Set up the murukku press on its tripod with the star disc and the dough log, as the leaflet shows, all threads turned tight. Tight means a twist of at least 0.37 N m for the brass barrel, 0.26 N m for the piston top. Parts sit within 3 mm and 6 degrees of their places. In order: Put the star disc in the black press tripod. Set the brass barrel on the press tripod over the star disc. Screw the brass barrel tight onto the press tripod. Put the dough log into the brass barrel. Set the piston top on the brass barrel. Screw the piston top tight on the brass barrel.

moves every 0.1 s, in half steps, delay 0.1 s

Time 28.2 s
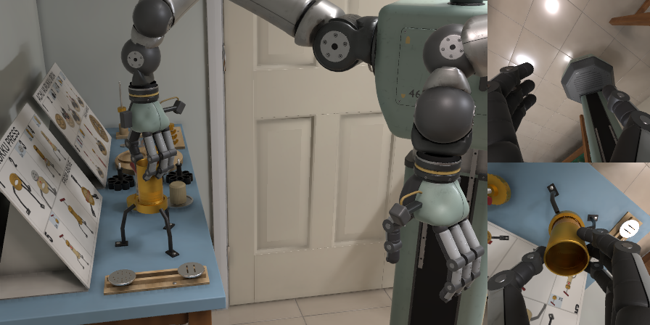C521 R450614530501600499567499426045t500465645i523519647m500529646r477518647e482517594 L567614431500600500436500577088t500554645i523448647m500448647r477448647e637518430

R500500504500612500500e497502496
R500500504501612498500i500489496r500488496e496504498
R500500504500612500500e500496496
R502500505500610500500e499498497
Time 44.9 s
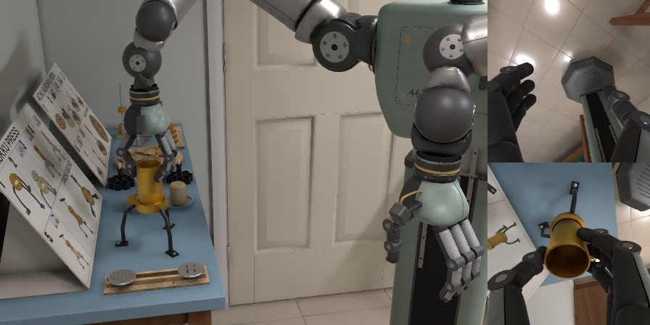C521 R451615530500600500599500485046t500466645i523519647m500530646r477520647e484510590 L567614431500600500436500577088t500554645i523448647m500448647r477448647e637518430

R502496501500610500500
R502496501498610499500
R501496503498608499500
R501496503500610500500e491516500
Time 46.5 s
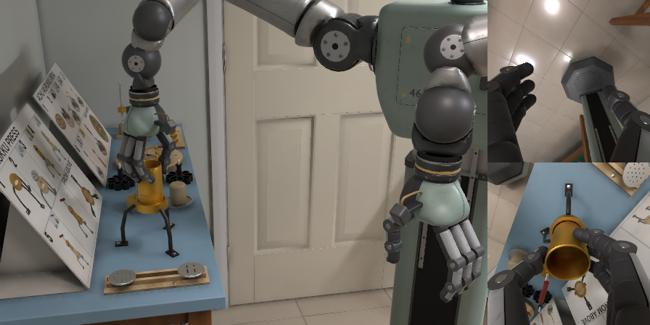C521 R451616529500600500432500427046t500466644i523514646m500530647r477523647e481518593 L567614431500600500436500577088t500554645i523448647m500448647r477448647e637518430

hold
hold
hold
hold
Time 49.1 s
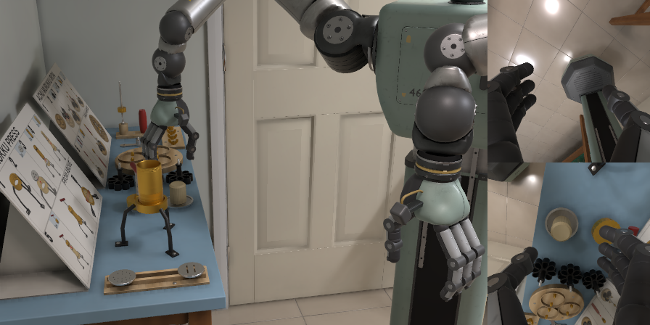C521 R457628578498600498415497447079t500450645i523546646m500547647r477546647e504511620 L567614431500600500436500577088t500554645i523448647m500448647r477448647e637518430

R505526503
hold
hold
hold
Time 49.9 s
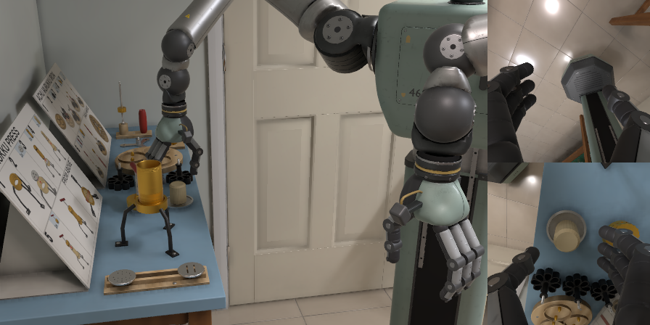C521 R458637579498600498414497449075t500452645i523544646m500545647r477545647e500515620 L567614431500600500436500577088t500554645i523448647m500448647r477448647e637518430

R504526502t500510500i500489500m500489500r500488500
R504524500t500511500i500488500m500488500r500488500
R504520500t500511500i500488500m500488500r500488500
R504518502t500512500i500488500m500488500r500488500
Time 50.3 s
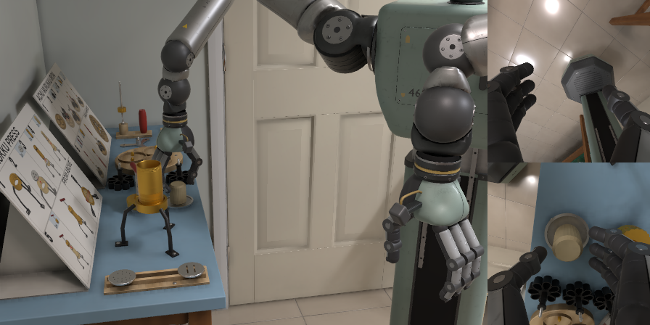C521 R458643579498600498414498449052t500463645i523532647m500533647r477533647e498518619 L567614431500600500436500577088t500554645i523448647m500448647r477448647e637518430

R502512501t500512500i500495500m500495500r500494500
R502508501t500505500i500496500m500494500r500494500
Rt500506500i500498500
Rt500503499m500497499r500497499
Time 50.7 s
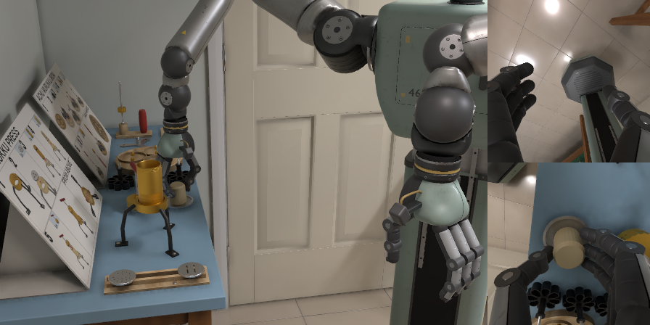C521 R458646579498600498414497449032t500474645i523522647m500524647r477523647e496520619 L567614431500600500436500577088t500554645i523448647m500448647r477448647e637518430

Rt500505499i500497500m500496499r500497499
Rt500505499m500496499r500497499
hold
Rt500504499i500498500
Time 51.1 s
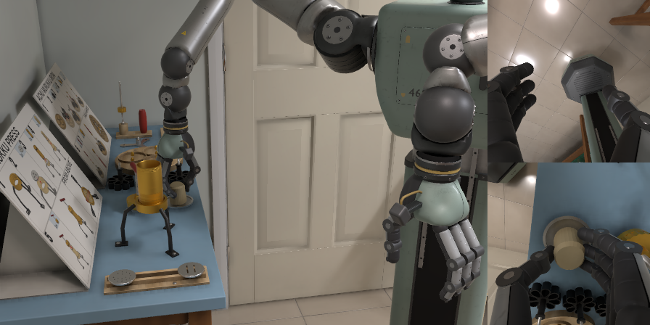C521 R458647579498600498414497449028t500477645i523519646m500522647r477519646e496520619 L567614431500600500436500577088t500554645i523448647m500448647r477448647e637518430

Rm500496499r500498500
hold
Rr500499500
Rt500502500
Rt500501500m500497500
Rr500501500
R503496499
R504480497t500501500
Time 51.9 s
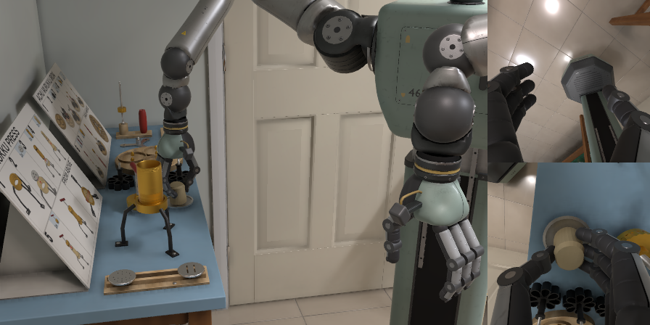C521 R458647579498600498414497449026t500478645i523518647m500521647r477517646e496520619 L567614431500600500436500577088t500554645i523448647m500448647r477448647e637518430

R504460493
R505440478500498500500
R508424461500494500500t500501500
R508418443500490500500
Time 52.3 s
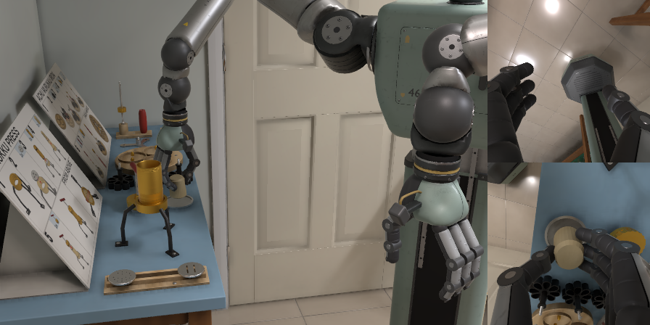C521 R458639577498600498414497448026t500478645i523517647m500521647r477517646e499517619 L567614431500600500436500577088t500554645i523448647m500448647r477448647e637518430

R510416431500488500500
R511418426500486500500
R509420425500486500500
R511420426500488500500
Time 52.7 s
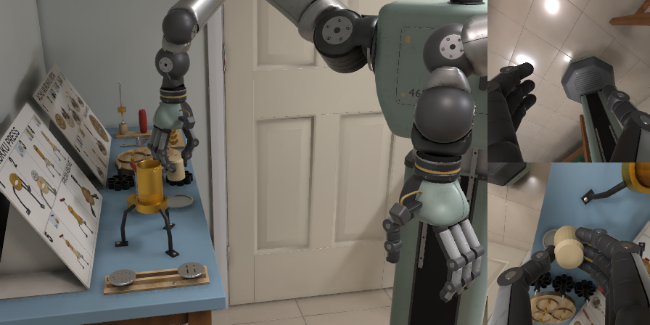C521 R459621563498600498419497441026t500477645i523517647m500521647r477517646e499513617 L567614431500600500436500577088t500554645i523448647m500448647r477448647e637518430

R511418426500488500500
R511418426500486500500e484472455
R510424428500486500500e492454443
R503438436500486500500e491462445
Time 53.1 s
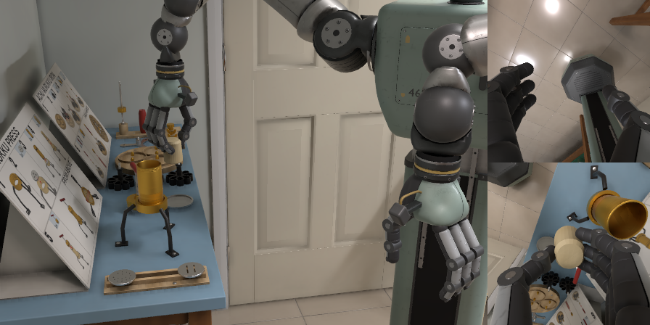C521 R461604546498600499426497433025t500477645i523517646m500520647r477517646e496509610 L567614431500600500436500577088t500554645i523448647m500448647r477448647e637518430

R492454443498486499500e486476451
R475478457498488499500
R463498468500490500500
R460512481500492500500
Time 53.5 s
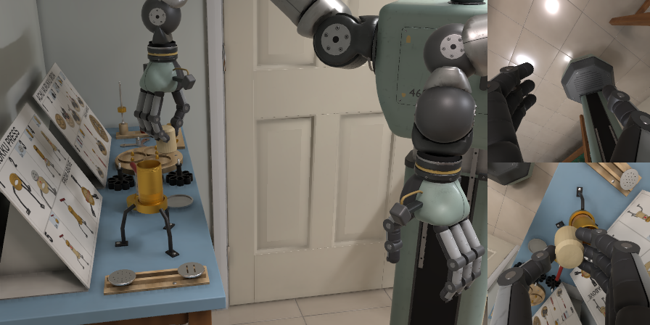C521 R458595534498600499433498426025t500477645i523517647m500520647r477517646e493503599 L567614431500600500436500577088t500554645i523448647m500448647r477448647e637518430

R467516489497494501500
R482510495
hold
hold
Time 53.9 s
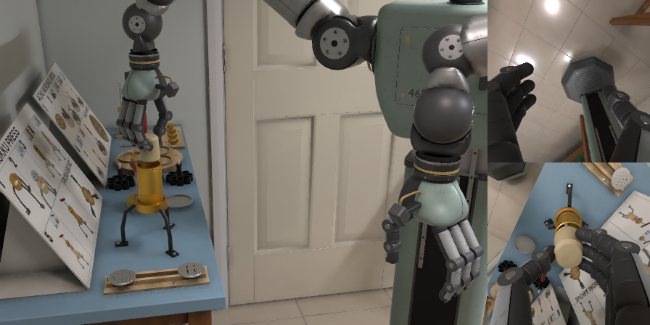C521 R451598531499600498436497423025t500477645i523517647m500520647r477517646e490504595 L567614431500600500436500577088t500554645i523448647m500448647r477448647e637518430

hold
R502508501
R497520501
R497526501
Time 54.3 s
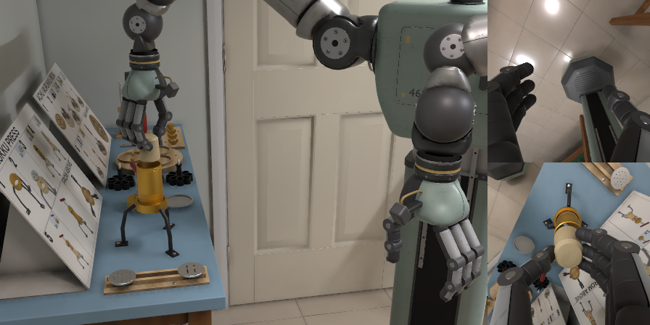C521 R451599531498600498436497423025t500477645i523517647m500520647r477517646e489505595 L567614431500600500436500577088t500554645i523448647m500448647r477448647e637518430

R499524502
R502520501
R504518502
R504514502
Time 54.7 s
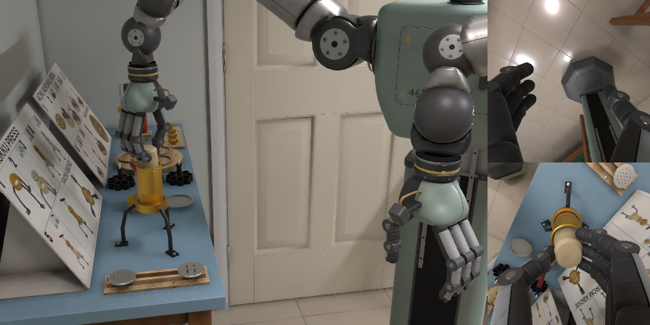C521 R450605531498600498436497423025t500477645i523517647m500520647r477517646e487508594 L567614431500600500436500577088t500554645i523448647m500448647r477448647e637518430

R504510502
hold
hold
hold
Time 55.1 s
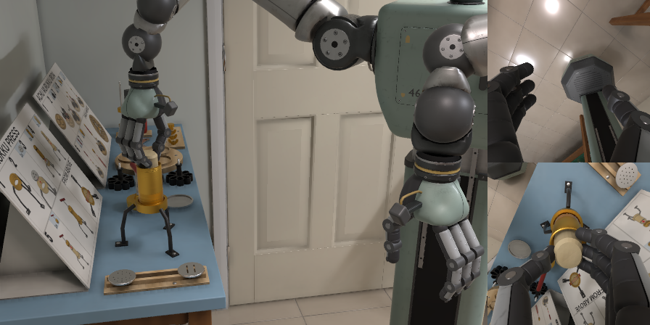C521 R450607531498600498436497423025t500478645i523517647m500520647r477517646e486509594 L567614431500600500436500577088t500554645i523448647m500448647r477448647e637518430

Rt500500499i500502500m500500499r500501500
R502498501502498501500t500495500i500508501m500505500r500507501
Rt500489500i500514500m500512500r500514501
R504498500500498500500t500488500i500514500m500513500r500515500
hold
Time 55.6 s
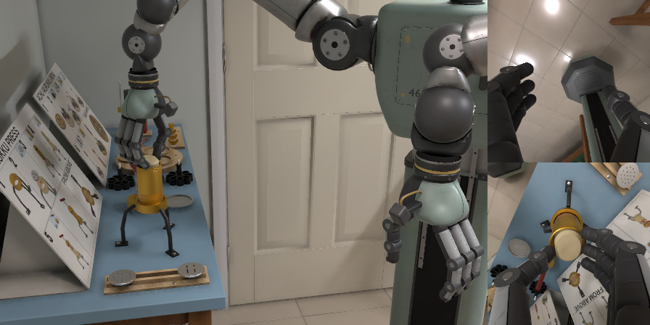C521 R450607531498600499437498423038t500472645i523526647m500527647r477526647e486509593 L567614431500600500436500577088t500554645i523448647m500448647r477448647e637518430

R504498502
Rt500497500
Ri500501500
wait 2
R497490519500502500500t500504500i500496500m500496500r500497500
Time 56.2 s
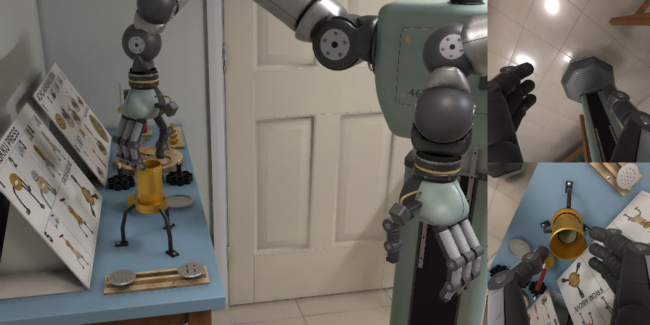C521 R450607531498600498437497422052t500465645i523533647m500534647r477534646e486509594 L567614431500600500436500577088t500554645i523448647m500448647r477448647e637518430

R487484541500506500500t500502500i500499500m500499500r500499500
R474494573500514500500t500505499i500497500m500498500r500498500
R464510599500524500500t500502500i500498500m500498500r500498500e522502544
R460520612500532500500t500502500m500499500r500499500e523502542
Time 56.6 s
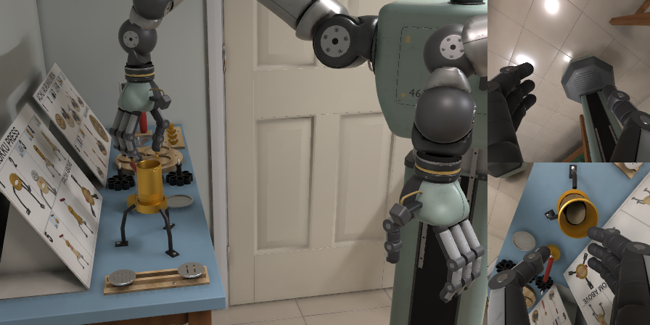C521 R445606542498600498431498427047t500468645i523531647m500532647r477532647e489509599 L567614431500600500436500577088t500554645i523448647m500448647r477448647e637518430

R458522616502536501500t500504499i500497499m500497499r500497499
R463526603502536501500t500501500i500499500m500498500r500498500
R471532582500534500500t500503500i500498500m500498500
R482540554500526500500t500499500i500500501
